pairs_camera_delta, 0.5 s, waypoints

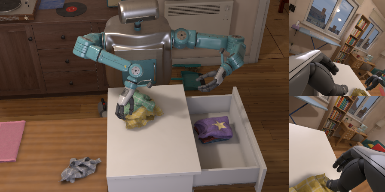R -84 93 1925, 8 84 54, -70 43 -56, 33, tips 14 22 125, 21 71 126, 4 70 125. L 264 -61 1902, -94 28 18, -5 -65 76, 41, tips 15 -19 124, 15 -77 126, 4 -74 126. Base. Camera 1600, -2 -76 -65

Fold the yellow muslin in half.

R: position x=-6 y=+13 z=+10 rotation rx=-4.1 ry=+15.8 rz=+7.5 grip=-1 thumb thumb_x=+0 thumb_y=+0 thumb_z=+0 index index_x=+1 index_y=+0 index_z=+1 middle middle_x=+0 middle_y=+0 middle_z=+1 | L: position x=+0 y=+0 z=+0 thumb thumb_x=+0 thumb_y=+0 thumb_z=+0 index index_x=-1 index_y=+0 index_z=-1 middle middle_x=+1 middle_y=+0 middle_z=+0
